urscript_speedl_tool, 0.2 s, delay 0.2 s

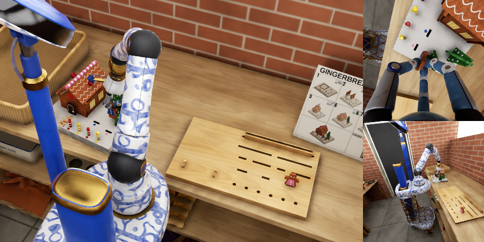R -222 1258 1301, -20 98 5, 47 5 88, 4, tips 0 -15 147, 7 4 145, -6 4 145. Base. Camera 2216, 2 72 70, 100 -3 0

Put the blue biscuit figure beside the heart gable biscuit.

speedl(in_tool([0.104, -0.010, 0.115, 0.00, 0.00, 0.00]), a=5)
rq_move(255)
set_thumb([0.000, 0.000, 0.000])
set_index([0.000, 0.000, 0.000])
set_middle([0.000, 0.000, 0.000])
set_base([0.000, 0.000, 0.00])
